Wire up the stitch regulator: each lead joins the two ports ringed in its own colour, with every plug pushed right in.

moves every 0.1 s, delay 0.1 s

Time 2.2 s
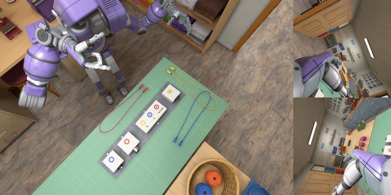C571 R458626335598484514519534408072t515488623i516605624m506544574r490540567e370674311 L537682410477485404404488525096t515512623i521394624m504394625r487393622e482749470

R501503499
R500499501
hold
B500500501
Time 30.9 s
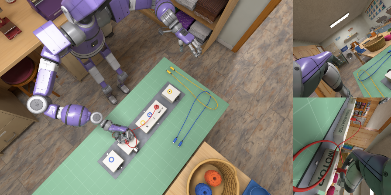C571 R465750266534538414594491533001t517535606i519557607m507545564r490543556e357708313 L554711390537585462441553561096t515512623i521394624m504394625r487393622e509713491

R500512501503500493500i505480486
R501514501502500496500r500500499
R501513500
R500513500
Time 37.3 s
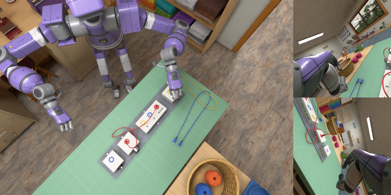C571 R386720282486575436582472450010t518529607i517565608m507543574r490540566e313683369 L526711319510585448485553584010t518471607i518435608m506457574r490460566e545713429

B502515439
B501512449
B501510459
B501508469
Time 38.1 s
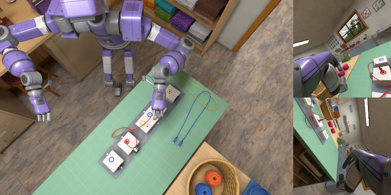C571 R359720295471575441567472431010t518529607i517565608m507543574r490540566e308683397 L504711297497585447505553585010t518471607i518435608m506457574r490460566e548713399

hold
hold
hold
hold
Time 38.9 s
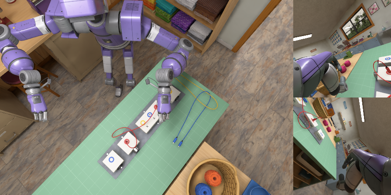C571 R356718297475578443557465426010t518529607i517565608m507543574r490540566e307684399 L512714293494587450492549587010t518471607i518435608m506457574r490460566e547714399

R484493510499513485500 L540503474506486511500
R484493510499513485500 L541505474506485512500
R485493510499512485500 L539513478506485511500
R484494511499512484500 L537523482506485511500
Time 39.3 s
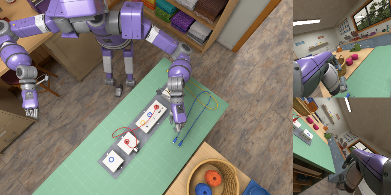C571 R350715301483582446534453418010t518529607i517565608m507543574r490540566e305685407 L529716283488589456467538586010t518471607i518435608m506457574r490460566e544715392

R484493510499512484500 L529533488506485510500
R484493510499512485500 L522540493505484510500
R485493510499513485500 L516546497506484510500
R486494510499512485500 L511549500506484510500
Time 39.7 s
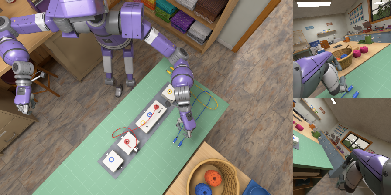C571 R343713305492584447509447415010t518529607i517565608m507543574r490540566e304685414 L540730279483590461444524579010t518471607i518435608m506457574r490460566e540719387

R491496506500507491500 L507548503506485510500
R496498503500503497500 L504549504506485510500
L502548504506484509500
R500500500500500500500 L500547503506485509500
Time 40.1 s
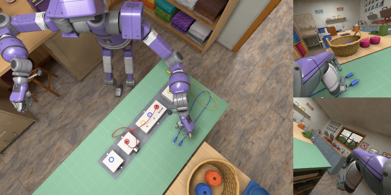C571 R340711308496585447495447415010t518529607i517565608m507543574r490540566e303685418 L543750280478591464426508567010t518471607i518435608m506457574r490460566e536726387

L499530502503490506500
L499511501501496502500
hold
hold
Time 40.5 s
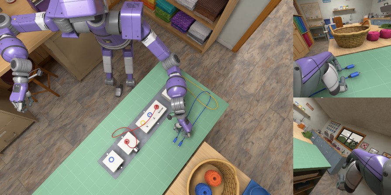C571 R340711308497585447495447415010t518529607i517565608m507543574r490540566e303685418 L542760281475590465418500557010t518471607i518435608m506457574r490460566e531732386

L495502492497500495500
L489505484493501490500
L485507480492501488500
L485507481492501488500e487509493
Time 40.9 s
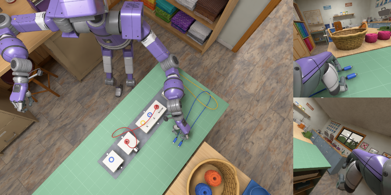C571 R340711308497585447495447415010t518529607i517565608m507543574r490540566e303685418 L540761276483590460419510558010t518471607i518435608m506457574r490460566e529733385

L490508488494500492500e491506497
L496511496498500497500
L500512500501500502500
L500511501504500505500
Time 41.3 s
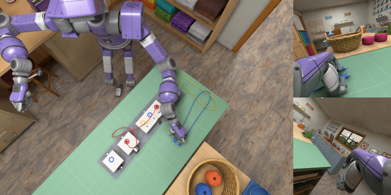C571 R340711308497585447495447415010t518529607i517565608m507543574r490540566e303685418 L537765272491589455421521557010t518471607i518435608m506457574r490460566e525736383

L499507502506501509500
L497503503508504511500
L497502504507505509500
L496503504505504506500
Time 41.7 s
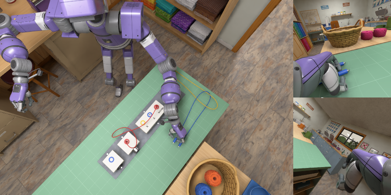C571 R340711308497585447495447415010t518529607i517565608m507543574r490540566e303685418 L535768273478591464421506561010t518471607i518435608m506457574r490460566e525734382

L499503502503503503500
L502501499
hold
hold
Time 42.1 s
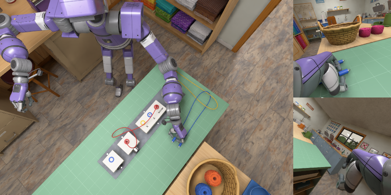C571 R340711308497585447495447415010t518529607i517565608m507543574r490540566e303685418 L535769274474591468423500564010t518471607i518435608m506457574r490460566e526733381

hold
hold
hold
hold
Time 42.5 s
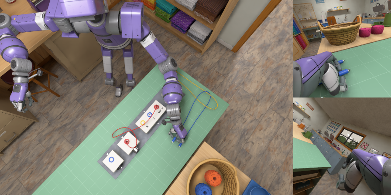C571 R340711308497585447495447415010t518529607i517565608m507543574r490540566e303685418 L535769274474591468423501564010t518471607i518435608m506457574r490460566e526733381

Lt500495500i501504500
Li501505500
hold
Lt500498500i500505500
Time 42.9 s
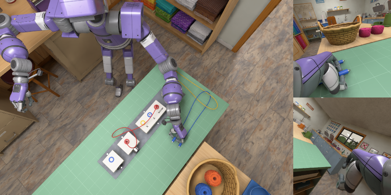C571 R340711308497585447495447415010t518529607i517565608m507543574r490540566e303685418 L535769274474591468423501564004t518467607i518439608m506457574r490460566e526733381

Lt500502500i500501500
Lt500500498i500503498m500500499r500500499
Lt500496497i501505497m500500497r500500497
Lt501493496i501506496
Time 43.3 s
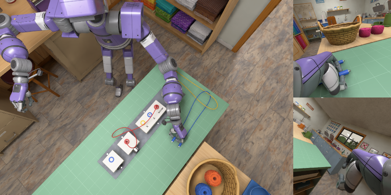C571 R340711308497585447495447415010t518529607i517565608m507543574r490540566e303685418 L535769274474591468423501564004t518468606i518441607m506457574r490460566e526733381

L500497500i501505498m500500497r500500497
L500489500t501493498i501507498m500500497r500500497
L499479500500501498500m500500497
L497472502502505492500m500500497r500500497
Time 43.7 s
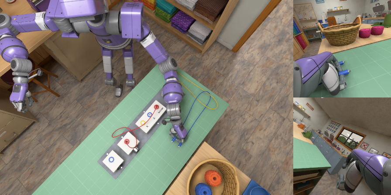C571 R340711308497585447495447415010t518529607i517565608m507543574r490540566e303685418 L535766274474591468423501564002t518466605i518442607m506456570r490459562e527732381

L496468503504509486500t500492497i501507497m500500497r500500497
L495465504504511483500
L495466504504511483500t501492496i502508496m500500497r500499497
L494466504505511483500
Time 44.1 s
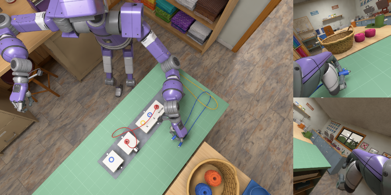C571 R340711308497585447495447415010t518529607i517565608m507543574r490540566e303685418 L534753275489596474433512573001t517466606i518442608m506456566r490459559e530728380

L493467505505511483500m500499497
L491467507504511484500t501491496r500499499
L489469509504511484500
L487471512504511484500m500499499r500499499
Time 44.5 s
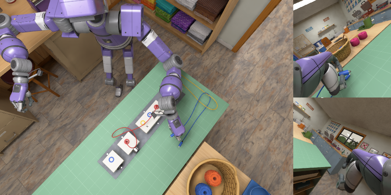C571 R340711308497585447495447415010t518529607i517565608m507543574r490540566e303685418 L532739278508598481449521583002t518466606i520443608m506456563r490458556e532722378

L484474514504511483500
L481477517505511483500e507488500
L478482519505511483500e506489500
L477486521504511483500
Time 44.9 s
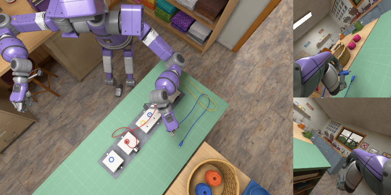C571 R340711308497585447495447415010t518529607i517565608m507543574r490540566e303685418 L525729284529594484468526591002t517466606i520443608m506455562r490457556e535718377

L475491522504511483500
L475495522505510484500
L475498522505510484500
L475501522504510484500
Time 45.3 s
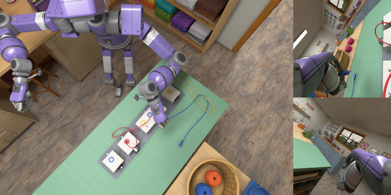C571 R340711308497585447495447415010t518529607i517565608m507543574r490540566e303685418 L516725293549586483489525596002t517466606i520443608m506455562r490457556e537715378

L476504522504510484500
L476509522505511484500
L477513520505511484500
L479519518504510484500
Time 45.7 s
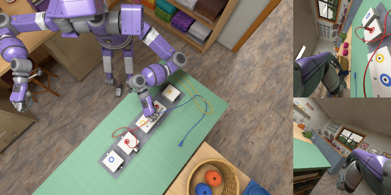C571 R340711308497585447495447415010t518529607i517565608m507543574r490540566e303685418 L506727302565573479510519598002t517466606i520443608m506455562r490457556e536716378

L483524515504510484500
L487529512505510483500
L491531508505510483500
L494533504504511484500e501505506
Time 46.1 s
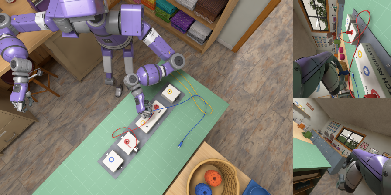C571 R340711308497585447495447415010t518529607i517565608m507543574r490540566e303685418 L500737308577557473527509596002t517466606i520443608m506455562r490457556e535720379

L497529502503509487500t502491495i500509495e502503505
L500516501502505492500
hold
hold
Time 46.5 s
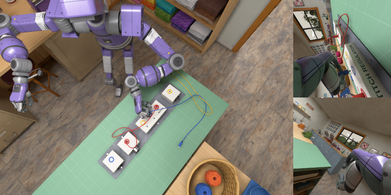C571 R340711308497585447495447415010t518529607i517565608m507543574r490540566e303685418 L499746308582546466538500593002t518466606i518443608m506455562r490457556e535722381

L500500500
hold
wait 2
L501502499499500497500
L502503498498500495500
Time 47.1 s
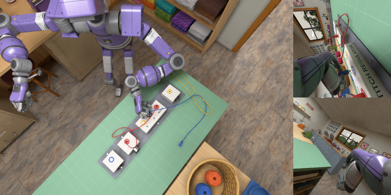C571 R340711308497585447495447415010t518529607i517565608m507543574r490540566e303685418 L499746308582546466538500593002t518466606i518443608m506455562r490457556e535722381

L502504498498500495500
L501503499
L500504500
L499504500
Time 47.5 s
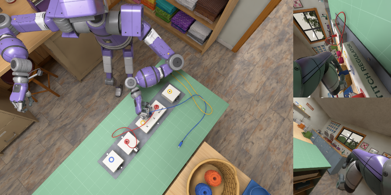C571 R340711308497585447495447415010t518529607i517565608m507543574r490540566e303685418 L500747308585540466538500593002t518466606i518443608m506455562r490457556e534723381

L499504500
L500503500
L500503500
L500503500
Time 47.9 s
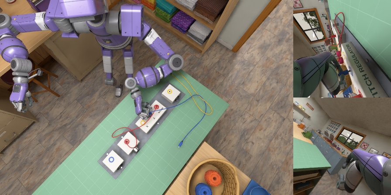C571 R340711308497585447495447415010t518529607i517565608m507543574r490540566e303685418 L500748308585541465538500593002t518465606i518443608m506455562r490457556e534723381

L500503500
hold
hold
hold
L501504500496500502500t502486493i503514491m500501501r500500501
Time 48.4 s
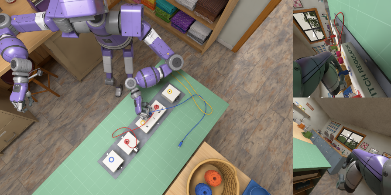C571 R340711308497585447495447415010t518529607i517565608m507543574r490540566e303685418 L500749308585541465538500593002t518465606i518443608m506455562r490457556e534724381

L501506500492500504500t504479487i505520485
L501508501490500504500t504478487m500500501
L501510500490500504500t505477486i505521485
L500512499494500503500m500499500r500500499
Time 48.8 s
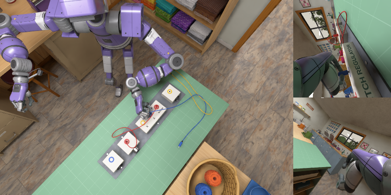C571 R340711308497585447495447415010t518529607i517565608m507543574r490540566e303685418 L500750308583540461537512592001t516465606i519443607m506455563r490457557e535725383

L500512499497500501500m500500499
L500512500
L500513500t506478486i505521486
hold
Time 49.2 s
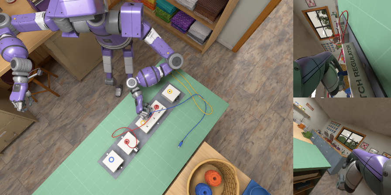C571 R340711308497585447495447415010t518529607i517565608m507543574r490540566e303685418 L500751308582539459537518591001t514465605i518443607m506455563r490457556e535726385

L500512499501501500500
hold
hold
L500507499504500500500t508480488i505520486r500499500
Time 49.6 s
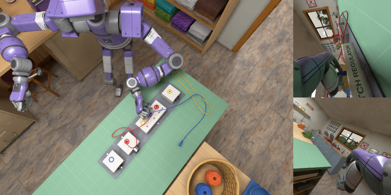C571 R340711308497585447495447415010t518529607i517565608m507543574r490540566e303685418 L500752308582539458537519591000t512464605i518443608m506455562r490457556e535726385

L500503499507500500500t507484492i503516490
L500501499509500499500t506489494i502513493m500499499r500499499
L500500499509500498500t505493497i501508496
R500500499 L499500499510500498500t503495498i499506497
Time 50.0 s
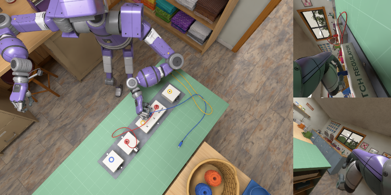C571 R340711308497585447495447415010t518529607i517565608m507543574r490540566e303685418 L500751308582543462537511592001t515465606i523443608m506455562r490456555e535725384

L499499500510501499500t503496499
Lt503497499i500504498m500501501r500501501
L501499500502500500500t502497499m500501503r500501502
Lt501497499i500503499m500501504r500501503
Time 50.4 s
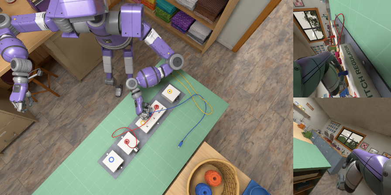C571 R340711308497585447495447415010t518529607i517565608m507543574r490540566e303685418 L500751308582546466538501592003t516466607i519442608m506455562r490457555e535724383

Lt501498499m500501504r500501504
Li500503499m500501504r500501504
Lt501498499i501502499m500500502
L500500500t500499500i500501500m500499500r500500499
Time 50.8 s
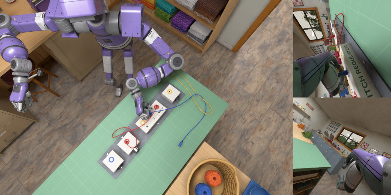C571 R340711308497585447495447415010t518529607i517565608m507543574r490540566e303685418 L500751308582546466538500593002t516466607i518442609m506456567r490458560e535724382

Lt500501500i500499500m500500498r500499497
L499501500501500501500t500501500m500500498
L499501501501500502500t500502500i500498500
L495500502502500505500t500503500i500498500
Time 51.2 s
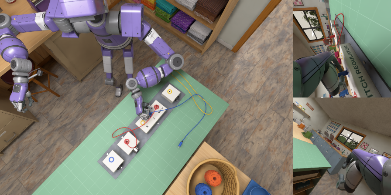C571 R340711308497585447495447415010t518529607i517565608m507543574r490540566e303685418 L500751308582547467538500593005t516468607i518441609m506456565r490457557e535724382

L491498504504500509500t500505500i499495499r500500501e501496497
L481491508505500513500t501502500i499495499m500501504r500502504
L472483511506500516500m500500506r500501505
L474473504504496517500m500500506r500501505
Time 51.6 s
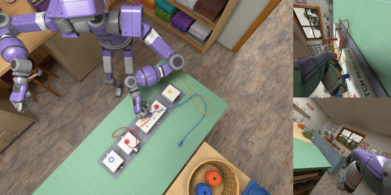C571 R340711308497585447495447415010t518529607i517565608m507543574r490540566e303685418 L494749310574560469538500593011t516472607i518436608m506456567r490458559e535723381

L483465492500491515500m500500505r500501505
L490463483498488514500
L494465478497487514500i500501500m500500502e481494476
L500468472497487514500r500500501e484491478
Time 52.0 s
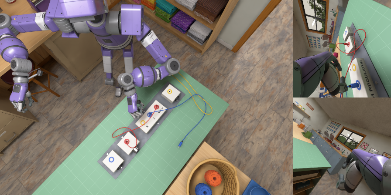C571 R340711308497585447495447415010t518529607i517565608m507543574r490540566e303685418 L486736307562575478525508596011t517471607i517435608m507457573r490460565e528723373

L506474468497488514500
L515483465496488514500t501500499m500500501
L521492465496488514500
L527500467496487514500
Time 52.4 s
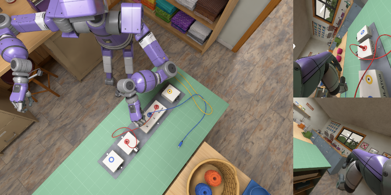C571 R340711308497585447495447415010t518529607i517565608m507543574r490540566e303685418 L490727294550585484505515599010t517471607i517436608m507456574r490460566e523720366

L530506469496487514500
L533510472495487513500
L535511474495488513500
L537510478495488513500
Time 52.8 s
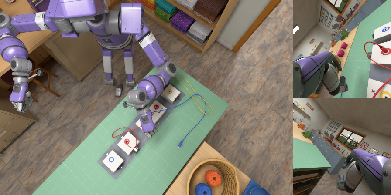C571 R340711308497585447495447415010t518529607i517565608m507543574r490540566e303685418 L502730282534593487483519597010t518471606i517436608m507457574r490460566e522721366

L539509481495488514500
L542508485495487514500e509498507
L543506489496487513500
L543505492495487513500
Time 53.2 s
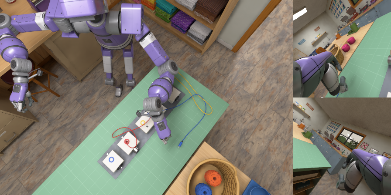C571 R340711308497585447495447415010t518529607i517565608m507543574r490540566e303685418 L517733274517597486462520590010t518471606i517436608m507457574r490460566e525721368

L542506494495488514500
L543508497495488514500
L542511499495488513500
L539518501495487513500
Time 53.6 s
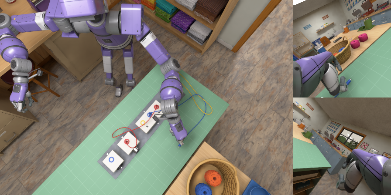C571 R340711308497585447495447415010t518529607i517565608m507543574r490540566e303685418 L534736272500598481444516581010t518471606i517436608m507457574r490460566e528720371

L536525503496487513500
L529531504496488513500
L522536505495488513500
L514540505495487513500
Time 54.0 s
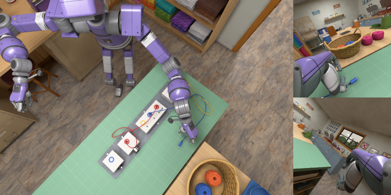C571 R340711308497585447495447415010t518529607i517565608m507543574r490540566e303685418 L548747273485595474428508569010t518471606i517436608m507457574r490460566e530723375

L508541505495487513500
L503530503497491509500
Le500504503
L499501499
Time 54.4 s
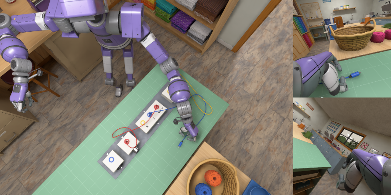C571 R340711308497585447495447415010t518529607i517565608m507543574r490540566e303685418 L550760275476591465418499557010t518471606i517436608m507457574r490460566e528730379

L499500500500500500500
L499500499
L491502487
L480504472499500499500
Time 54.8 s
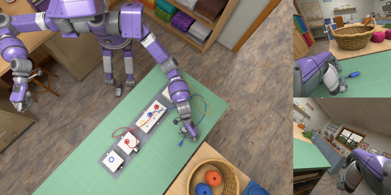C571 R340711308497585447495447415010t518529607i517565608m507543574r490540566e303685418 L550761274476591465418499557010t518471606i517436608m507457574r490460566e528730379

L481510474
L490516487
L499517498500500500500
L501514501
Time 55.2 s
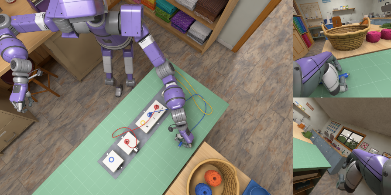C571 R340711307497585447495447415010t518529607i517565608m507543574r490540566e303685418 L544765266476591465418500557010t518471606i517436608m507457574r490460566e522729371

L500508500
L500506500
hold
hold
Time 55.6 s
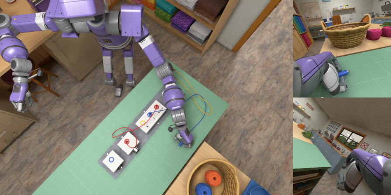C571 R340711308497585447495447415010t518529607i517565608m507543574r490540566e303685418 L544769266476590465418500557010t518471606i517436608m507457574r490460566e521730371

hold
hold
Lt500495501i501505500
hold
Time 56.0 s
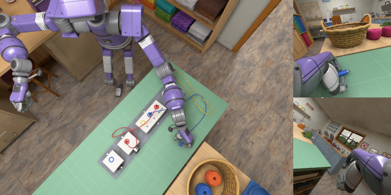C571 R340711308497585447495447415010t518529607i517565608m507543574r490540566e303685418 L544769266476590465418500557010t518471606i517436608m507457574r490460566e521730371

Lt500496500i501506500
Lt500498500i501506500
Lt500502499i500502499
Lt500498498i500504497m500500498r500500499
